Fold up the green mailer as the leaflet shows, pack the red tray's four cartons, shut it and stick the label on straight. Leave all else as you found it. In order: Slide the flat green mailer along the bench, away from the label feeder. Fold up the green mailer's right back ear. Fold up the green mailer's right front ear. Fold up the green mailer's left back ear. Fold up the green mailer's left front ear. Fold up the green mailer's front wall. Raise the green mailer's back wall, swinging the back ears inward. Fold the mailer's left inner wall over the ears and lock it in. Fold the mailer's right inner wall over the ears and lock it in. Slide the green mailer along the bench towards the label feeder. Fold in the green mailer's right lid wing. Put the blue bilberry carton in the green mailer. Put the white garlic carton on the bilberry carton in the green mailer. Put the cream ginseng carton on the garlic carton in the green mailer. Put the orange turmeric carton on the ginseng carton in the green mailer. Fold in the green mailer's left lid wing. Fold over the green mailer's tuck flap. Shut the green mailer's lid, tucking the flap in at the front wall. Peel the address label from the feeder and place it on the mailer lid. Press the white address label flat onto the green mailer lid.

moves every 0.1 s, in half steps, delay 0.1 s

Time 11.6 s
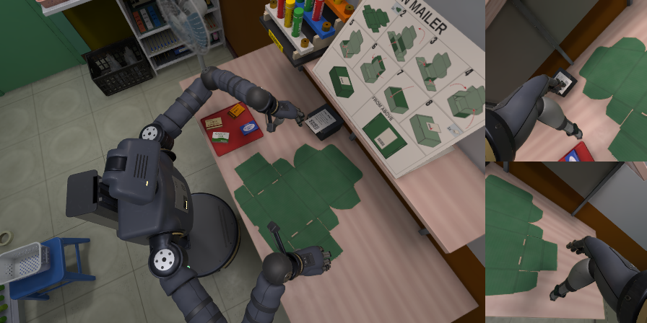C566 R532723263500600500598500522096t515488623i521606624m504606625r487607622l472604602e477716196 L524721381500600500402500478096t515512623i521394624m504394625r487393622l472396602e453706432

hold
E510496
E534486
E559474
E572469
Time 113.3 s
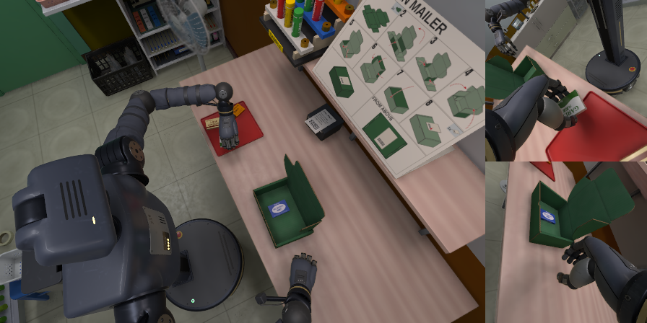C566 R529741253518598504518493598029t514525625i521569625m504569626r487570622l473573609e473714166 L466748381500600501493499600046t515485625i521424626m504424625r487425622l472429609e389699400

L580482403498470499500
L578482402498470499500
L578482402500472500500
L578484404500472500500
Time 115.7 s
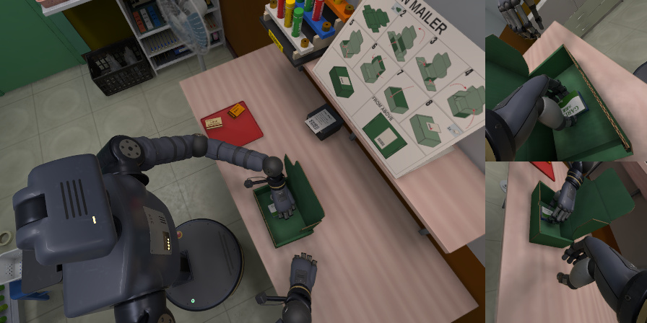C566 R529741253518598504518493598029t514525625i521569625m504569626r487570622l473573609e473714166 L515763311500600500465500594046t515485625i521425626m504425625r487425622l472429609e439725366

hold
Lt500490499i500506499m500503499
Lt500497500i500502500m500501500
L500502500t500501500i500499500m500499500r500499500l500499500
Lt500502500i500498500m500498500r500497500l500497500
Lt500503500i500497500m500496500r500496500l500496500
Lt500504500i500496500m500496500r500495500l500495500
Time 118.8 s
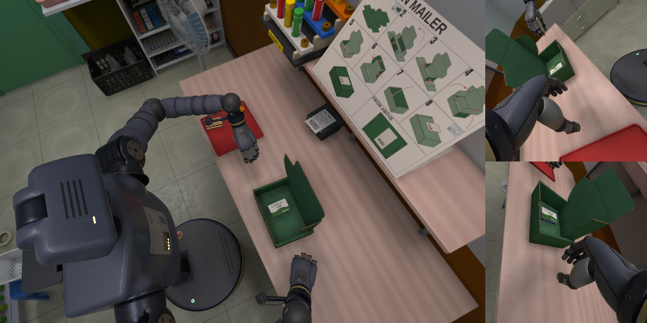C566 R529741254518598504518493598029t514525625i521569625m504569626r487570622l473573609e473714166 L477743372501600499462501593078t515500625i521407626m504407625r487406622l472405607e393704398

L420510615502514501500
L420510615501514503500
L418512614499514502500
L418514614500514500500
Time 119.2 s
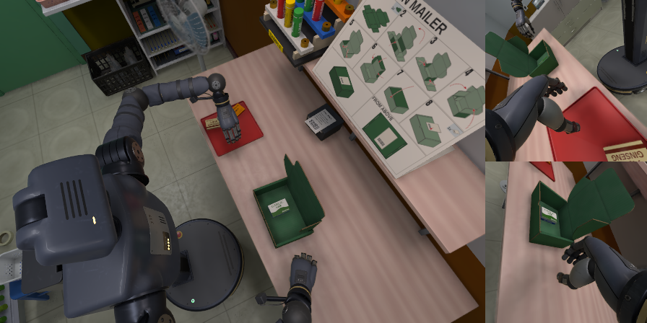C566 R529741253518598504518493598029t514525625i521569625m504569626r487570622l473573609e473714166 L460745397501600499472501596078t515500625i521407626m504407625r487406622l472405607e382693401

L423522610502514501500
L437554588502512501500
L456582561501508503500
L477564531
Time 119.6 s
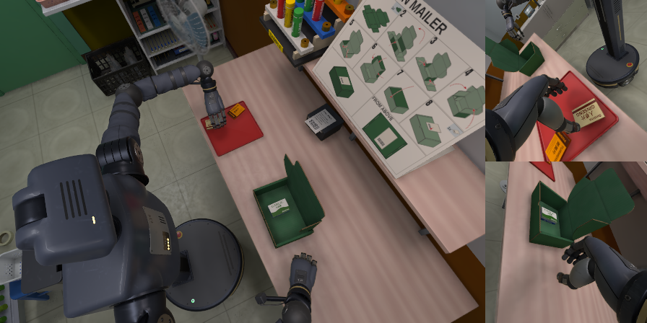C566 R529741253518598504518493598029t514525625i521569625m504569626r487570622l473573609e473714166 L446755416501600499480501598078t515500625i521407626m504407625r487406622l472405607e381693401

hold
hold
hold
hold
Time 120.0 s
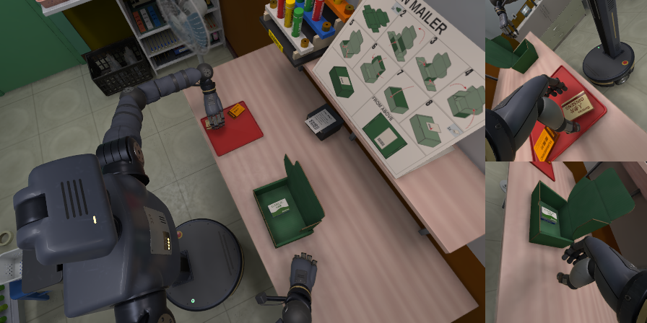C566 R529741253518598504518493598029t514525625i521569625m504569626r487570622l473573609e473714166 L445758417500600500481500598078t515500625i521407626m504407625r487406622l472405607e382694401

L500502500
hold
L498502499
hold
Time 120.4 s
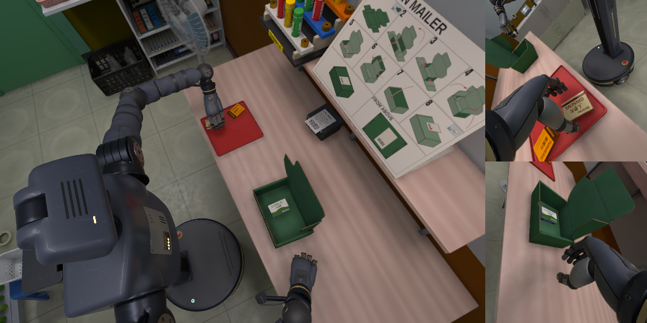C566 R529741254518598504518493598029t514525625i521569625m504569626r487570622l473573609e473714166 L445759418500600500481500598078t515500625i521407626m504407625r487406622l472405607e381694401

hold
hold
L500514500t500497500i500503500m500505500r500505500l500512502
L501528498
